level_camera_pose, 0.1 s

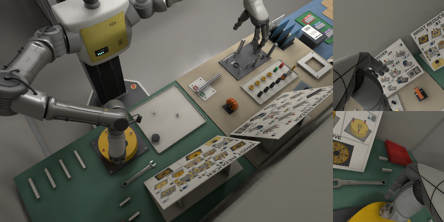R -145 940 271, 0 100 0, -3 0 -100, 10, tips 15 30 135, 17 66 136, 7 47 80, -11 44 71. L 333 619 655, 0 100 0, -60 0 80, 104, tips 9 10 133, 25 -112 135, 7 -113 135, -11 -113 131. Base. Camera 1025, 4 88 46, 100 -4 0
R464735318500600500497500400010t500500500i500500500m500500500r500500500 L583655414500600500440500580104t500500500i500500500m500500500r500500500 B500500500

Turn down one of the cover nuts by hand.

R464735322500600500497500400003t501507499 L584655414500600500440500580104
